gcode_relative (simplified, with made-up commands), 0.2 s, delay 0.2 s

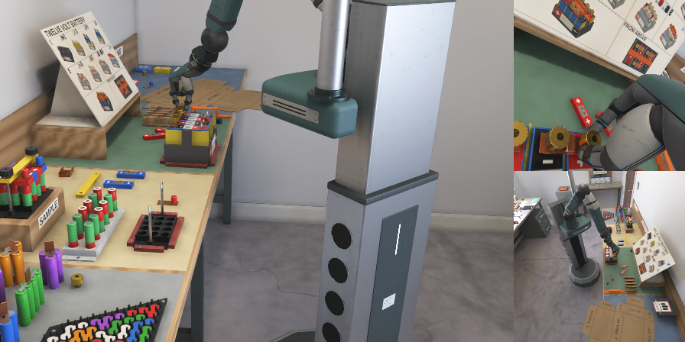R 556 142 953, 0 -1 -100, 97 25 0, 8, tips 15 30 124, 16 60 126, 6 45 69. Base. Camera -884 1055 1431, 71 -60 -37, -63 -77 4

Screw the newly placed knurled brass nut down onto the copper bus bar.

G91 G1 X0.0 Y0.0 Z0.0 A0.0 B0.0 C0.0 S15.7
M100 (thumb) -4.0 -1.7 -0.1
M100 (index) 2.0 1.7 0.0
